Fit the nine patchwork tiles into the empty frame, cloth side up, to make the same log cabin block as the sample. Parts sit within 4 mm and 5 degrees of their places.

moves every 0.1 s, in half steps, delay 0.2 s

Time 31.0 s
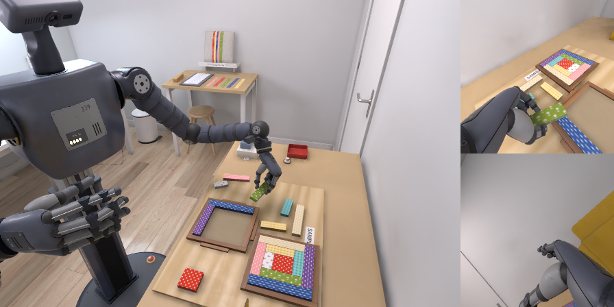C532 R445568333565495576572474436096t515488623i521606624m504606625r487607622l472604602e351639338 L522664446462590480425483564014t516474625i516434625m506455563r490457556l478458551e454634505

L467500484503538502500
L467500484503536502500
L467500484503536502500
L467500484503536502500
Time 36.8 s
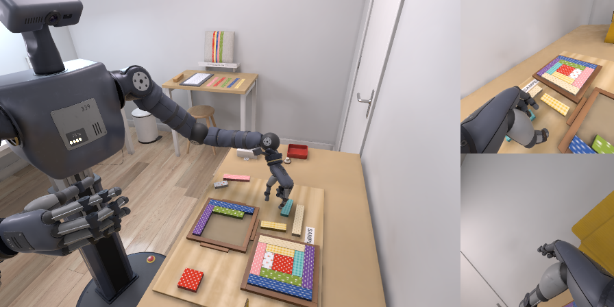C532 R445568333565495576572474436096t515488623i521606624m504606625r487607622l472604602e351639338 L536671435472592471423497564028t515483625i515424626m506456574r490460566l479460559e460632498

L530522502497470493500
L520516502499478494500
L512512501500488497500
L506506499500494497500
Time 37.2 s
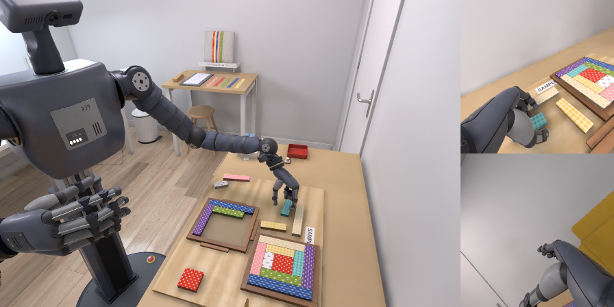C532 R445568333565495576572474436096t515488623i521606624m504606625r487607622l472604602e351639338 L545676436484592464410502544028t515483625i515424626m506456574r490460566l479460559e458635496

hold
L500500500500500500500
hold
hold
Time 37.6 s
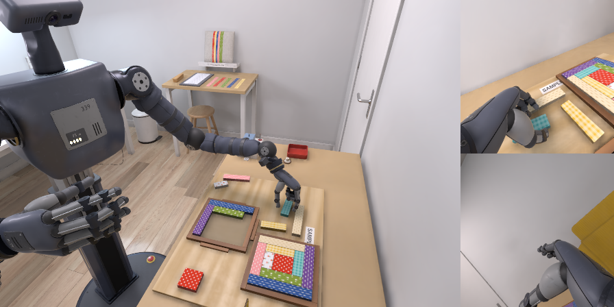C532 R445568333565495576572474436096t515488623i521606624m504606625r487607622l472604602e351639338 L546677436487592463409504541028t515483625i515424626m506456574r490460566l479460559e457636495

hold
L499512502t500494500i500506500
L498524503500498500500
L498526503i500506500
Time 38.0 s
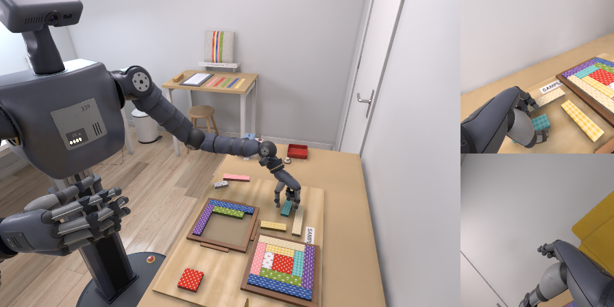C532 R444568333565495576572474436096t515488623i521606624m504606625r487607622l472604602e351639338 L546678436487592463409504541026t515482625i515425626m506456574r490460566l479460559e457636495

L499518502t500495500i500506500
L500510500t500495500i500506500
Lt500495500i500507500
Lt500499499i500503499
